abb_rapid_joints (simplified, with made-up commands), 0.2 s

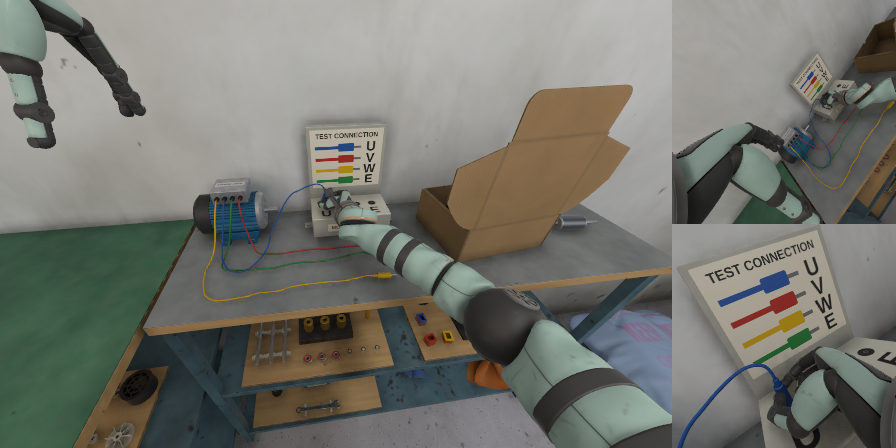R joints 87 15 -55 44 13 -33 150, 802 58 80, 54 78 -33, 83 -56 2, 1, tips 14 29 90, 16 48 91, 5 38 53. L joints 140 85 -71 107 145 -123 98, 444 227 379, 0 0 -100, -100 0 0, 81, tips 13 10 103, 18 -89 104, 3 -90 105. Torso joints 158. Base. Camera 215 4 434, 80 3 -60, 3 -100 -1
T_ROB_R: MoveAbsJ [86.7,15.2,-55.3,44.0,13.3,-33.0,149.6], v10, fine, tool0;
T_ROB_R: g_MoveTo 1.4;
T_ROB_R: Set_thumb [14.5,28.8,90.1];
T_ROB_R: Set_index [15.5,48.1,91.5];
T_ROB_R: Set_middle [5.4,37.5,53.4];
T_ROB_L: MoveAbsJ [139.9,84.7,-71.2,106.6,145.3,-123.2,97.8], v10, fine, tool0;
T_ROB_L: g_MoveTo 80.6;
T_ROB_L: Set_thumb [12.7,10.3,103.3];
T_ROB_L: Set_index [17.8,-89.0,104.3];
T_ROB_L: Set_middle [3.5,-89.5,105.3];
Set_torso [157.8];
Set_base [0.0,0.0,0.0];

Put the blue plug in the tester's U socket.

T_ROB_R: MoveAbsJ [85.7,13.9,-53.5,42.3,11.5,-31.8,148.4], v50, fine, tool0;
T_ROB_R: g_MoveTo 0.0;
T_ROB_R: Set_thumb [17.4,50.8,76.1];
T_ROB_R: Set_index [20.5,26.1,73.5];
T_ROB_L: MoveAbsJ [139.7,84.7,-71.2,106.5,145.1,-123.1,97.6], v10, fine, tool0;
Set_base [-0.1,0.0,0.0];
